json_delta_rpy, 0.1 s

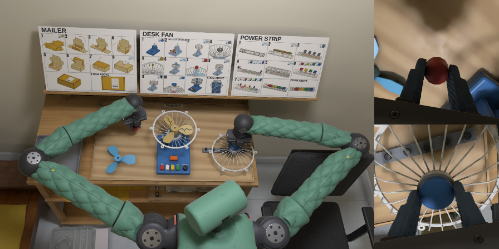R 531 -149 148, 0 0 -100, -2 -100 0, 43. L 645 347 118, 0 0 -100, 38 -92 0, 28. Camera -361 220 1762, 53 -7 -85, -2 -100 7

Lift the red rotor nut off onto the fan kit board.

{"right": {"grip": 0.30}, "left": {"position": {"x": 0.9, "y": 2.3, "z": -15.5}, "rotation": {"roll": 0.0, "pitch": 0.1, "yaw": -3.1}, "grip": 0.00}}
